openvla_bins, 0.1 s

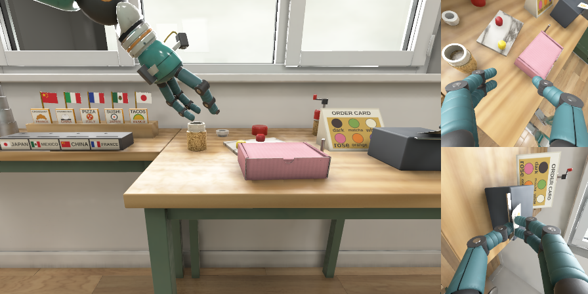R 445 -35 385, 5 32 95, 2 -95 32, 0, tips 0 -9 145, 12 8 146, -12 5 146. L -40 -78 427, 60 63 49, 61 5 -79, 60, tips 0 39 145, 12 -38 147, -12 -38 146. Base. Head 8 16. Camera 174, 0 -96 -28

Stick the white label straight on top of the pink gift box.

121 116 125 128 128 128 0 128 128 128 128 128 128 128 128 128 128 128 128 128 128 128 120 128 128 128 128 128 128 128 128 128 128 128 128 128 128
